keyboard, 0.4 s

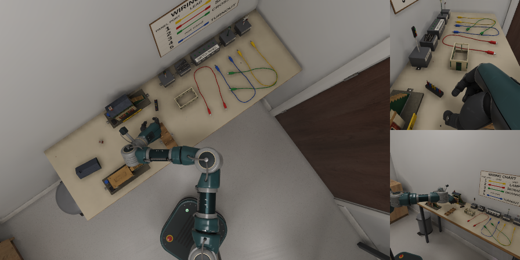R -213 1195 168, -23 81 54, 91 -2 42, 16, tips 15 25 124, 15 68 125, 7 43 74, -10 40 66, -22 39 60. Base. Camera 1277, 0 99 10, 100 0 0

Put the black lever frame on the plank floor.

> d16 f9 w33 i1 e13 j1
